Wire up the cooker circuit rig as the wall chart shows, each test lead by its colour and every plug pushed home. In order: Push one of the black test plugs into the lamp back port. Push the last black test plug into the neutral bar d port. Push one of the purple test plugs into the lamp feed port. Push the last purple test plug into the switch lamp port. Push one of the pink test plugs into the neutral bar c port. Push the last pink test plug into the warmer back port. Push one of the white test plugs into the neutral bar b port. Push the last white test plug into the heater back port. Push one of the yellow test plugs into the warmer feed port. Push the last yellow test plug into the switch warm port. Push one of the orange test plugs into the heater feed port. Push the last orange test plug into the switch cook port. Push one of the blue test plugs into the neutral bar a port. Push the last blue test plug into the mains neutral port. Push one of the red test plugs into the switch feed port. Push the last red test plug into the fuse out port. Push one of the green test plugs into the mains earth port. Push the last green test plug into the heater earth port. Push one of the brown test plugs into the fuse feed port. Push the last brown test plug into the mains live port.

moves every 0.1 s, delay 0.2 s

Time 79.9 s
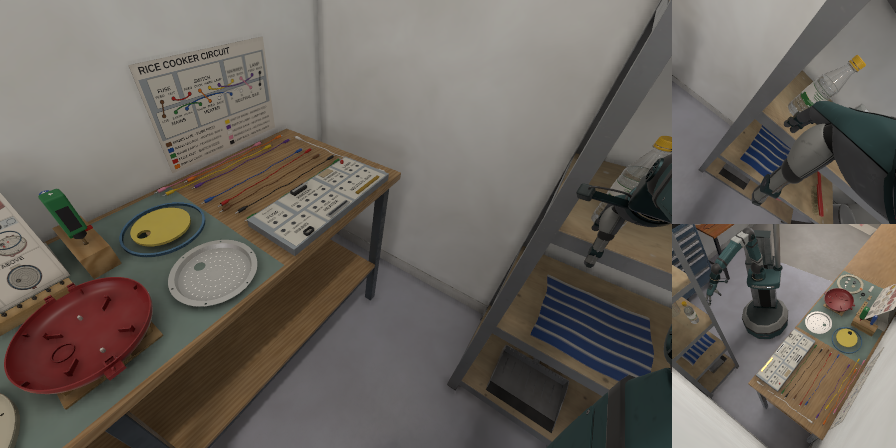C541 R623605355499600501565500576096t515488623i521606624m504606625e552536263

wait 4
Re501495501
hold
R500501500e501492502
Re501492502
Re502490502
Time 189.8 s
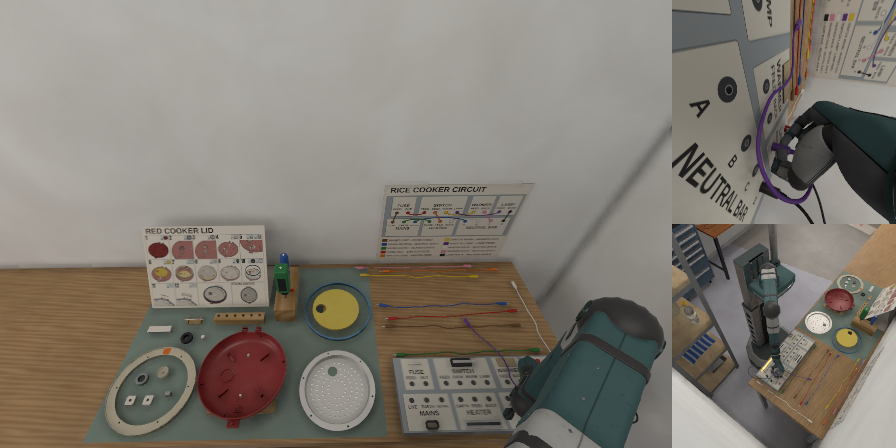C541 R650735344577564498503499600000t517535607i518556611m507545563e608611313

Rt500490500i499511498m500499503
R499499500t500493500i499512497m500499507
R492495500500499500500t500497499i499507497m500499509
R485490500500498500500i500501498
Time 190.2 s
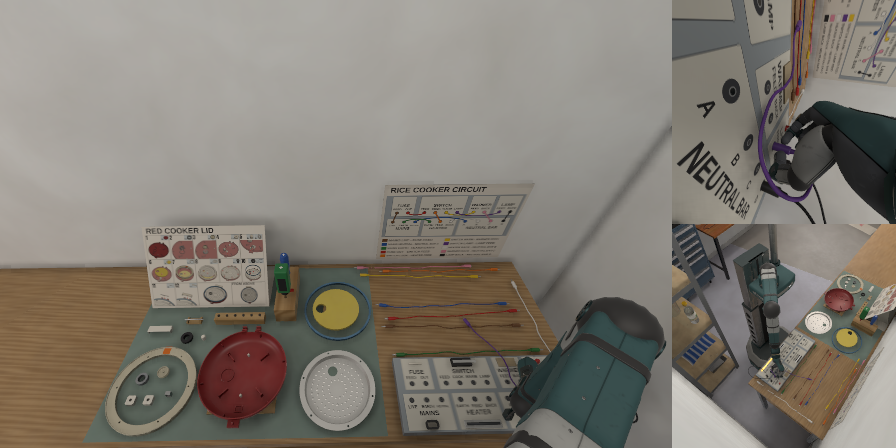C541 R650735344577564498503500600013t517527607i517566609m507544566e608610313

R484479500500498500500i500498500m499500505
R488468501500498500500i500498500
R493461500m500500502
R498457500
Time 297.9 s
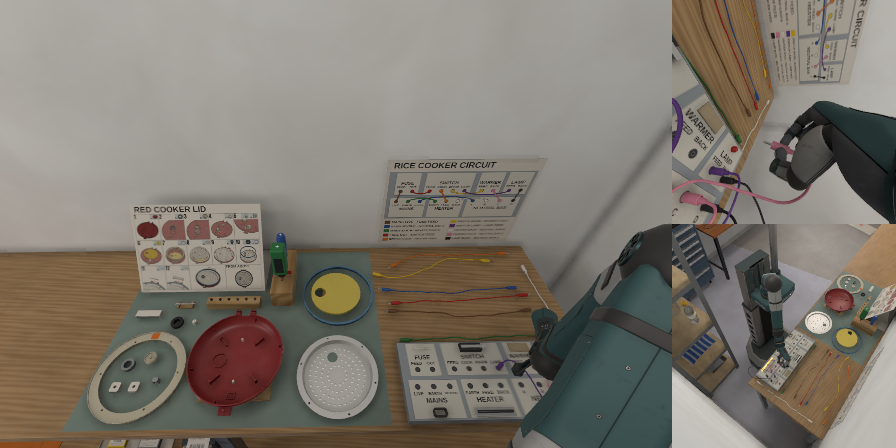C541 R638683349572569507502488599000t519535607i519555609m506545563e588562301

R501530493494496492500
R501533496497498496500
R500529499
R500520500
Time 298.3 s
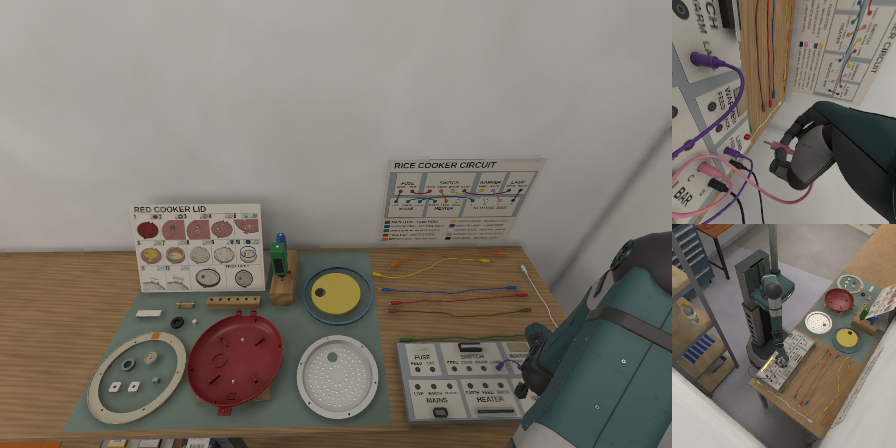C541 R638693345581558506493499600000t519535607i519555609m506545563e594573307

R499510500
hold
hold
hold
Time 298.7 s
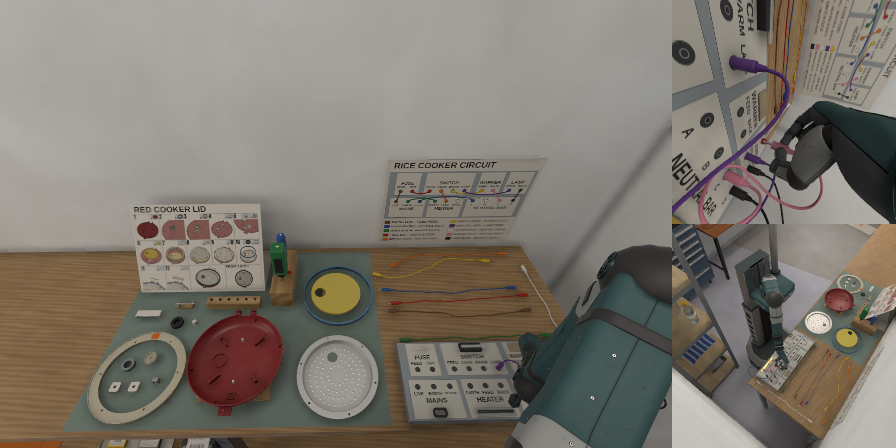C541 R638700345581558506493500600000t519535607i519555609m506545563e596578309

hold
R500509500
R500517500500499499500
R499518501500499498500
R499512501
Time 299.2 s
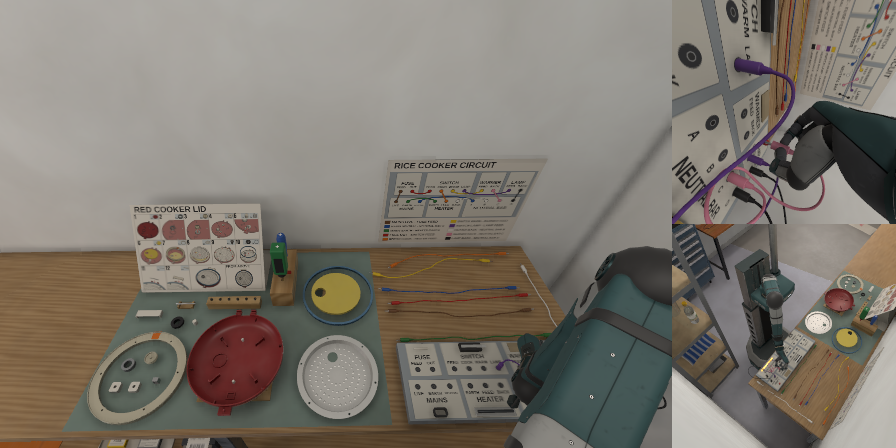C541 R638704345582557506492500600000t519535607i519555609m506545563e598582311

R499507500
R500504500
R500503500t502522486
R499502500
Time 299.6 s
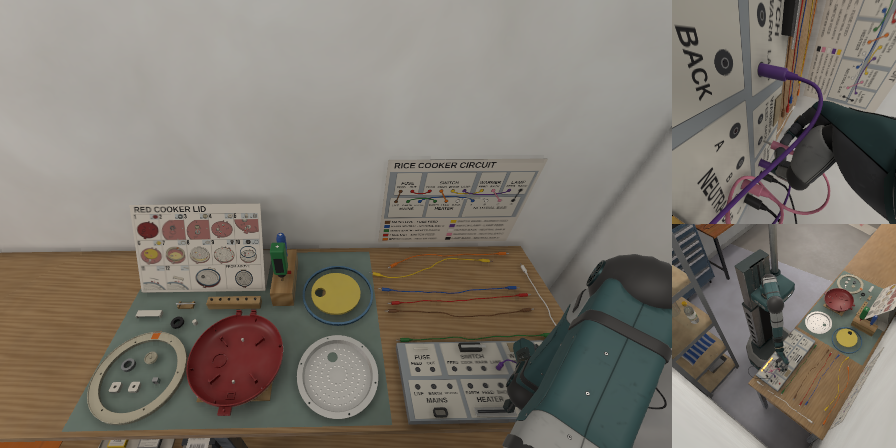C541 R638707345582556507492500600000t519535607i519555609m506545563e599586312

R498501499
R498501498
R498501498
R498501499
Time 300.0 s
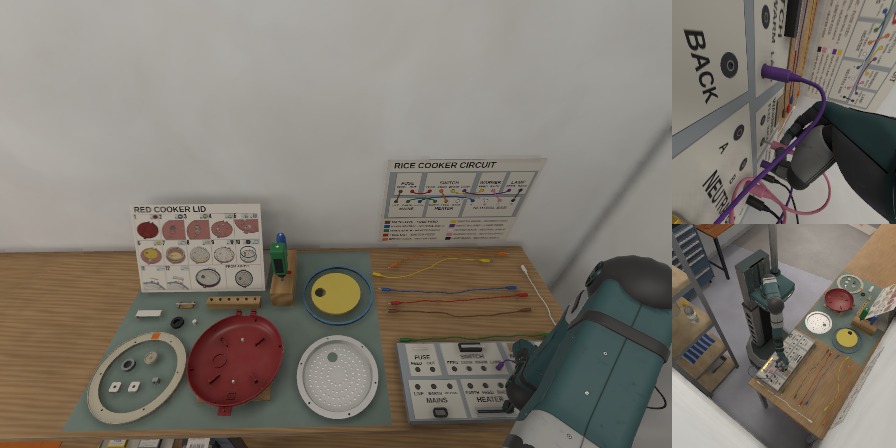C541 R637708345582556507492500600000t519535607i518556609m506545563e599586313

R498501499
R498501498
R499502499500500500500
R500502500
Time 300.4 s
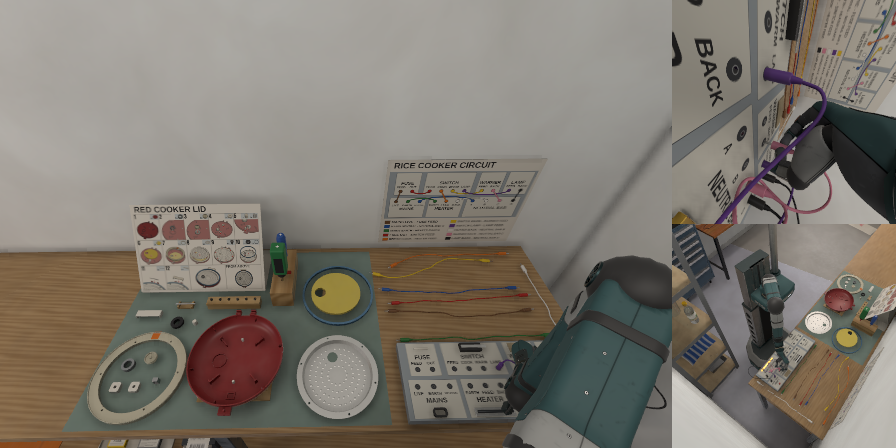C541 R637708344582556507491500600000t519536607i518556609m506545563e599587313

R501503500
hold
R500502500i505478484
hold
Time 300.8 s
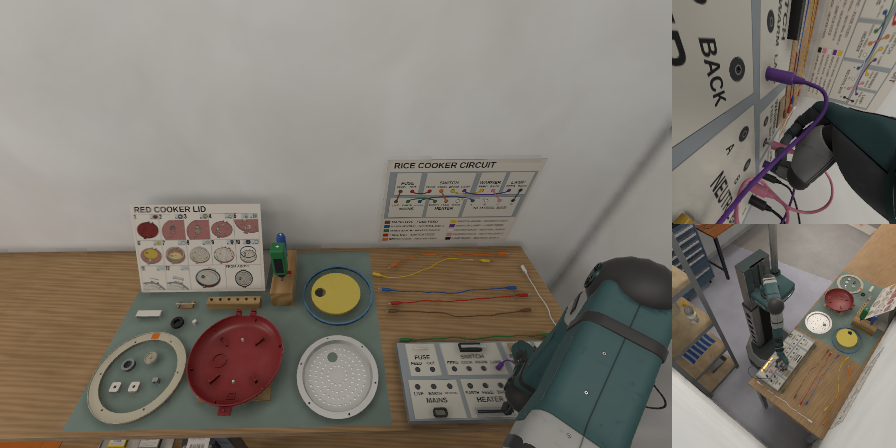C541 R637709344582556507492500600000t518536607i518556609m506545563e599588313

R500500500
hold
hold
R500501499500502505500
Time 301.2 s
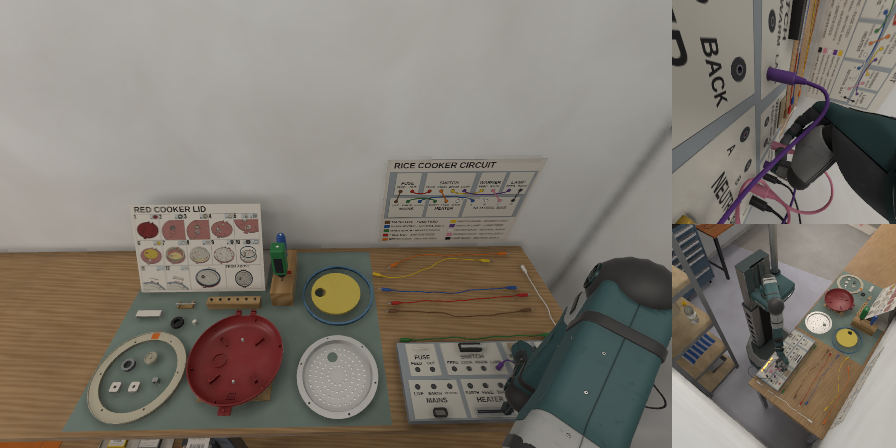C541 R637709345582556507492500600000t518536607i518556609m506545563e599588313

R500503498499504510500
R499505497499504509500
R498507497
R497509498
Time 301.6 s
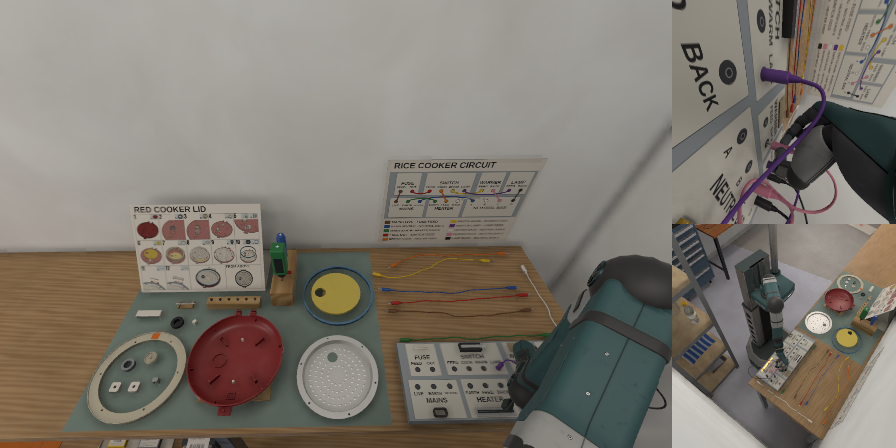C541 R637710344577563504496500600000t518536607i518556610m506545563e599585312

R497510498
R498510498
R499508498
R499506498
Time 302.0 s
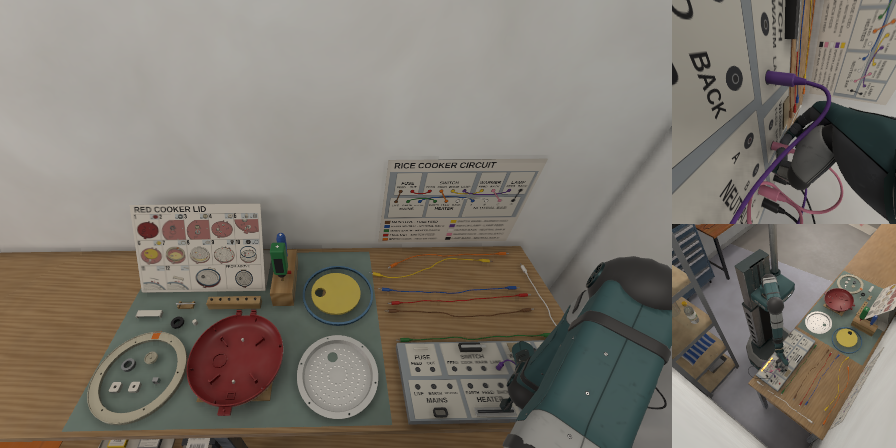C541 R637712344577564504496499600000t517536607i518556610m506545563e599587313

R499504498
R499502498
R499501498
R499500499
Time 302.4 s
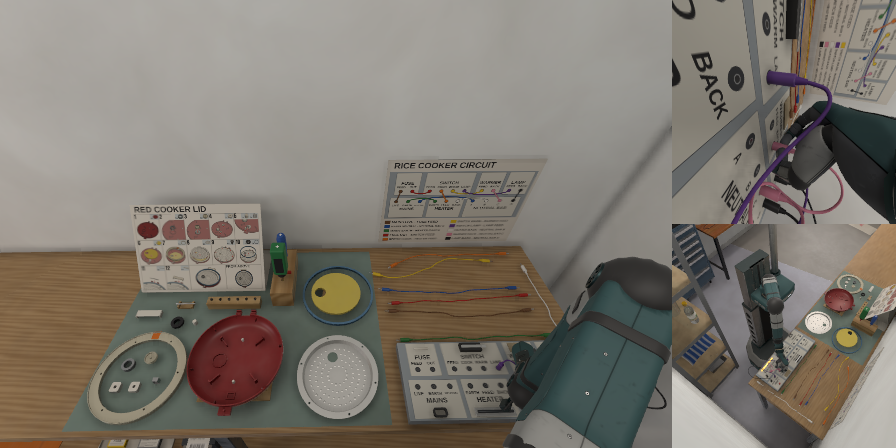C541 R637712344577564503496499600000t517536607i518556610m506545563e599587312

R499499499
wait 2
Rt503520487i505480485m500500501
R499500499t502510495i502491492m500499505
Rt501497498i500505496m500499509
Rt500492501i499510498m500499506
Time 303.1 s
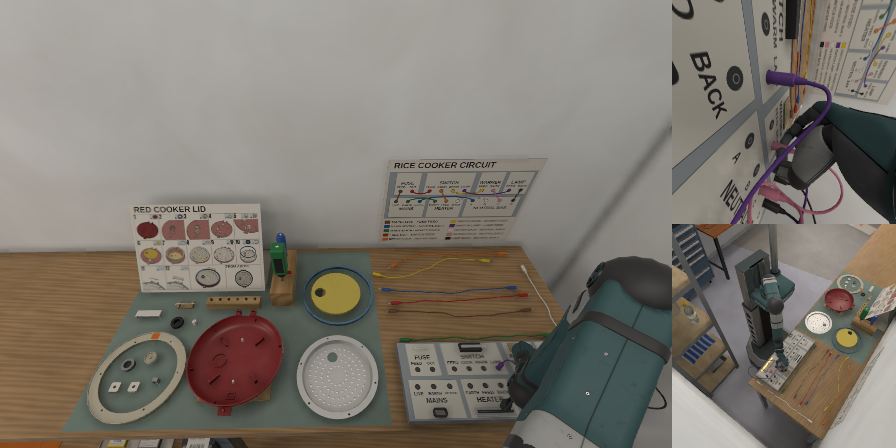C541 R637712344577564503496500600000t517536607i518556610m506544564e599587312

Rt500490501i499510499
Rm500500502
Rt500498499i500502500m500500504
hold
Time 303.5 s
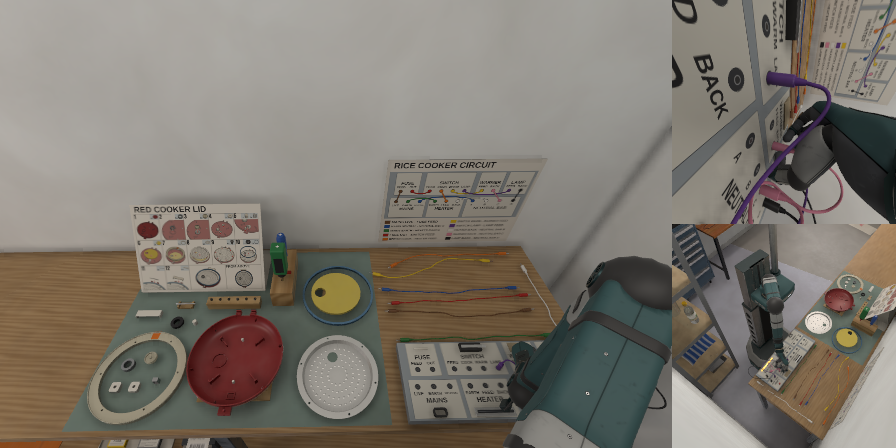C541 R637712344576564503496500600013t517527607i517566607m506543571e599587312

Ri500499500
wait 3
R496498499500499500500
R488493499500498500500
R483484499500497500500
